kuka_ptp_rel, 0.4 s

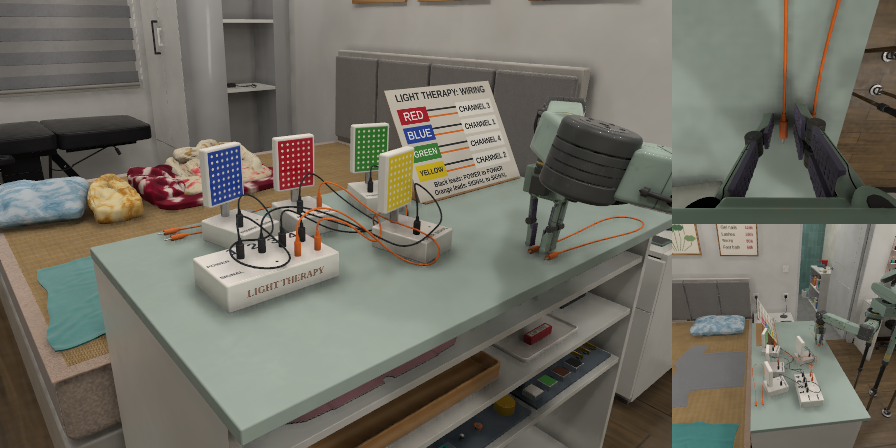R joints -56 102 86 116 79 91 28, 662 -9 864, 0 6 -100, -100 -3 0, 26. Torso joints 617. Base. Camera 135 907 1272, 74 -57 -36, -61 -80 1

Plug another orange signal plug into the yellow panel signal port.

PTP_REL {A1 0.09, A2 -0.28, A3 0.47, A4 0.18, A5 0.45, A6 -0.31, A7 -0.19}
